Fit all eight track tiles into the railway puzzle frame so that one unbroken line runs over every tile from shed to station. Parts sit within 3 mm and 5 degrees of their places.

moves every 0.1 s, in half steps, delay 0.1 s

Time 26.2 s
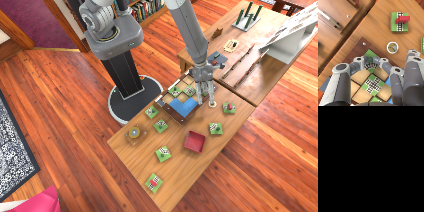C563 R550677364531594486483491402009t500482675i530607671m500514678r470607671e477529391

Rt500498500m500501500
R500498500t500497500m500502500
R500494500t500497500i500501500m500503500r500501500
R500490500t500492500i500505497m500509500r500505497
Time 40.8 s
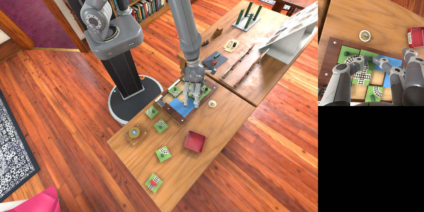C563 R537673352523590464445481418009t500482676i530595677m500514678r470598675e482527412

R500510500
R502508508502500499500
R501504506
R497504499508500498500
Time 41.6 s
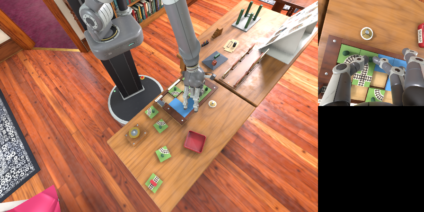C563 R537677352524594474446491416009t500482676i530595677m500514678r470598675e478527396

R499500498503498501500
hold
hold
Rt500509496m500487495
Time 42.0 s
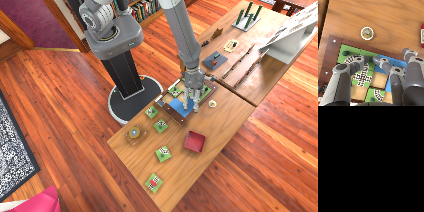C563 R537677351524594476447493416009t500482676i530595677m500514678r470598675e477527394

Rt500503499m500495499
R500498500t500499500m500501500
Rt500498500m500502500
R500496500t500497500m500503500
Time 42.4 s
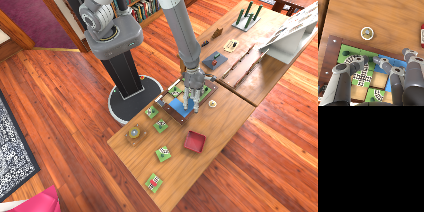C563 R537677351524594476447493416012t500480676i530595677m500516678r470598675e476527394

R500490500t500496500m500504500
R497480499t500492500i500514493m500508500r500512493
R495472494t500494500i500518490r500515491
R485468476500502500500i500517490r500516490
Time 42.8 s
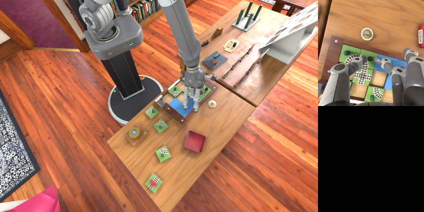C563 R537672351524594476447493416025t500474676i530605672m500522678r470606671e473524393

R473466457i500513491r500513490
R461474435500502500500i500512490r500511491
R448482418i500511491r500510492
R445490411500502500500
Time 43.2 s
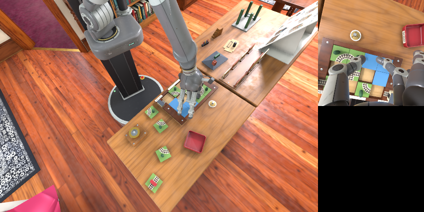C563 R530667340524594475445492417028t500473676i530618662m500524678r470619661e466521388

R444496409500504500500
R444500409
R446500408500502500500i500501499
R444500409500502500500
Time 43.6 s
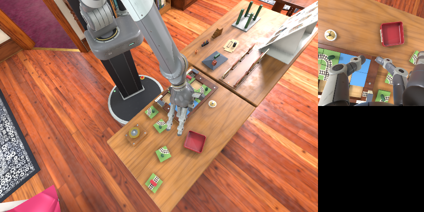C563 R516666317523594475444492418028t500473676i530624657m500525678r470625657e453523372

R445500411500502500500
R445502411500504500500
R444504409
R445504411500502500500
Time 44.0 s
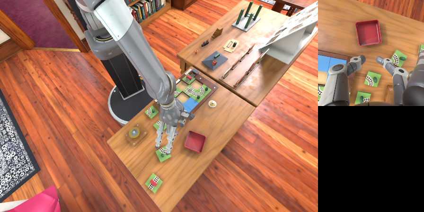C563 R505666300522594475442492419028t500473676i530625657m500525678r470625657e444526363

R444504409498502501500e448530451
R444504409498504501500
R445504411
R445504411500502500500
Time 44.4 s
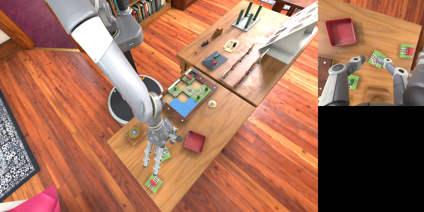C563 R491668277521594474441491420028t500473676i530625657m500525678r470625657e431534350

R445506411500502500500
R445506411498504501500
R449506414
R456504425
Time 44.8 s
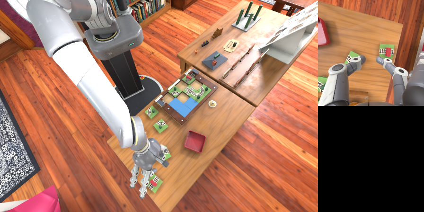C563 R479669257520594474439491421028t500473676i530625657m500525678r470625657e423544342

R465504444
R476504463497502499500
R485504476
R492504488500502500500
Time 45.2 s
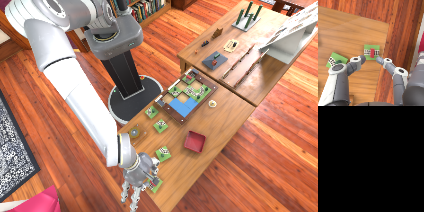C563 R473670248521594473439491421028t500473676i530625657m500525678r470625657e419549339

R497502495
hold
hold
R500500500
hold
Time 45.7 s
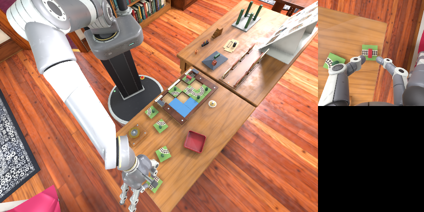C563 R472670247520594473438491422028t500473676i530625657m500525678r470625657e419550338

hold
R506512495t500505500m500494500
R513524490e507524488
R515530491t500505500e507528488
R512528492t500505500m500494500e508524489
